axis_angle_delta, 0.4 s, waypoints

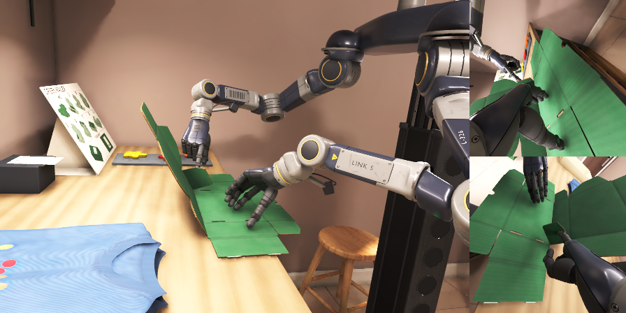R 494 -248 57, -6 -18 -98, 32 93 -19, 1, tips 33 78 94, 27 148 90, 5 40 64, -10 38 59, -22 37 54. L 423 47 18, 58 6 -81, -12 99 -1, 91, tips 15 7 124, 21 -99 126, 4 -100 125, -12 -101 122, -27 -97 106. Base. Camera 618 763 331, -22 -95 -23, -98 21 7

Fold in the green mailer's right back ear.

right position: -1.1 4.1 -1.4; rotation: -0.01 0.03 -1.00 14.6; gripper: 0.0; thumb: 0.0 0.0 0.0; index: 0.4 -1.1 1.4; middle: 0.0 0.0 0.0; ring: 0.0 0.0 0.0; little: 0.0 0.0 0.0
left position: -0.2 0.1 -1.0; rotation: 0.88 0.47 -0.06 2.4; gripper: 9.2; thumb: 0.0 0.0 0.0; index: 0.9 -0.2 0.0; middle: 0.0 0.0 0.0; ring: 0.0 0.0 0.0; little: -0.1 -0.3 -0.2
base: 0.0 0.0 0.0
